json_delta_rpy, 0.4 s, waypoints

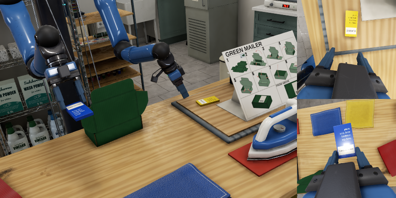R 703 -215 1203, 48 0 -87, -1 -100 0, 56. L 568 322 1011, 13 35 -93, 93 -36 0, 72. Base. Camera 1598 -450 1624, -78 44 -44, 54 84 -11

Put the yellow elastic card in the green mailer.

{"right": {"position": {"x": 0.1, "y": 0.0, "z": 0.0}, "grip": 0.40}, "left": {"position": {"x": 32.0, "y": 64.1, "z": -0.8}, "rotation": {"roll": 0.1, "pitch": -0.3, "yaw": 8.3}}, "base": {"forward": -0.1, "left": 0.0, "turn_left": 0.0}}
